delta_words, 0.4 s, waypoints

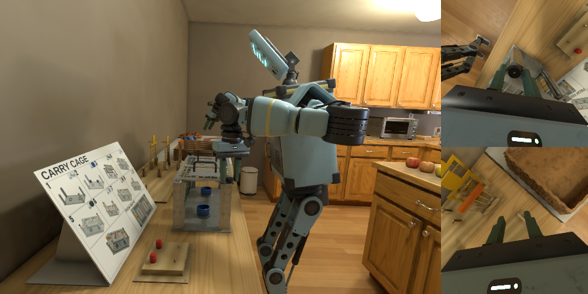R -77 151 1535, -42 87 28, 56 1 83, 40. L 39 232 742, 0 100 1, -93 0 -38, 35. Base. Camera 1270, 1 17 98, 100 -5 0

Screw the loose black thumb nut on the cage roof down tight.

R right 0 L right 0 ccw 2 close 35 B500500500
